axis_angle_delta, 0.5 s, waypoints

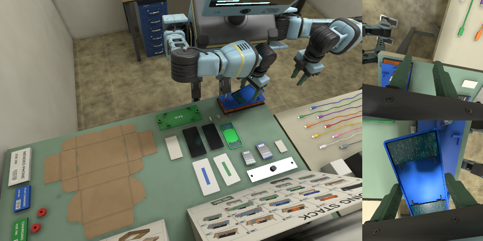R 340 51 127, 1 0 -100, -91 -41 -1, 71. L 338 262 172, 0 0 -100, 99 14 0, 36. Base. Camera 901 -342 867, -52 7 -85, 14 99 0

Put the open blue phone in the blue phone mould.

right position: -3.4 0.1 -4.8; rotation: 0.01 0.02 -1.00 14.9; gripper: 6.5
left position: 0.0 0.0 0.0
base: 0.0 0.0 0.0
